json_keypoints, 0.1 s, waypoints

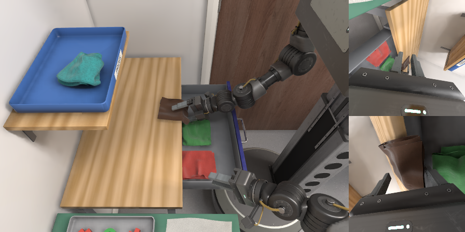R 487 -116 755, 91 0 -42, -42 1 -91, 91. L 376 235 877, 77 -44 -47, 40 -24 88, 22. Base. Camera 477 516 1557, 3 -61 -79, -100 -2 -2
{"right": {"points": [378.4, -115.7, 805.8, 510.7, -116.5, 805.1, 463.5, -115.5, 704.6]}, "left": {"points": [283.7, 287.9, 933.3, 384.2, 230.2, 895.8, 367.1, 240.2, 858.4]}, "base": [0.0, 0.0, 0.000]}

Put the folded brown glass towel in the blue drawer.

{"right": {"points": [374.5, -115.9, 811.9, 504.2, -116.5, 805.7, 462.0, -115.7, 716.0]}, "left": {"points": [284.2, 287.1, 933.1, 384.7, 229.4, 895.6, 367.6, 239.4, 858.1]}, "base": [0.6, 0.0, 0.000]}
